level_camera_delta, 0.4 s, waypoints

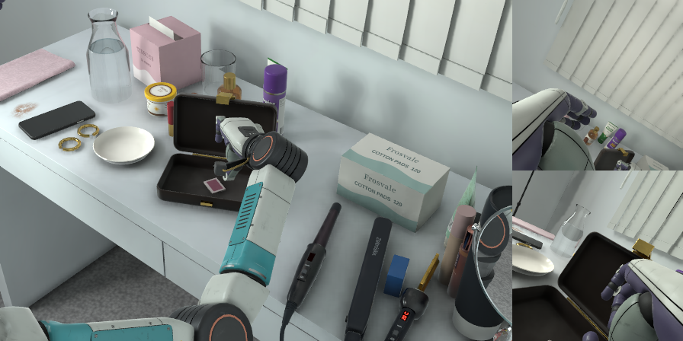R -43 759 1026, -33 86 39, -23 -47 85, 23, tips 16 19 106, 16 78 105, 6 36 86, -9 31 78, -18 33 70. L -416 447 978, 93 31 -19, -21 3 -98, 93, tips 15 10 122, 21 -103 119, 4 -105 123, -13 -106 119, -28 -101 98. Camera 816, 2 61 79, 100 -3 0

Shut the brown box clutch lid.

R495475512517509517499t500500501i500500500m500500500r500500500l500500500 L500500500
